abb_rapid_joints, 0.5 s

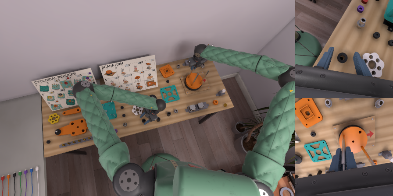R joints 103 27 -123 89 103 -64 36, 857 -110 219, 0 0 -100, 33 -94 0, 12. L joints 80 40 -120 122 -97 98 31, 460 236 69, -36 53 -77, 82 57 0, 52. Torso joints 789. Base. Camera 170 178 1329, 35 3 -94, 8 -100 0
T_ROB_R: MoveAbsJ [102.6,27.1,-122.6,88.7,102.6,-64.0,36.0], vmax, fine, tool0;
T_ROB_R: g_MoveTo 11.6;
T_ROB_L: MoveAbsJ [80.3,40.3,-120.3,121.9,-96.6,98.1,31.3], vmax, fine, tool0;
T_ROB_L: g_MoveTo 51.6;
Set_torso [788.5];
Set_base [0.0,0.0,0.0];

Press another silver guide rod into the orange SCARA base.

T_ROB_R: MoveAbsJ [102.1,27.0,-122.5,88.5,102.1,-63.8,36.1], vmax, fine, tool0;
T_ROB_R: g_MoveTo 0.2;
T_ROB_L: MoveAbsJ [80.3,40.2,-120.3,121.7,-96.5,98.1,31.0], vmax, fine, tool0;
Set_base [0.0,0.1,0.0];
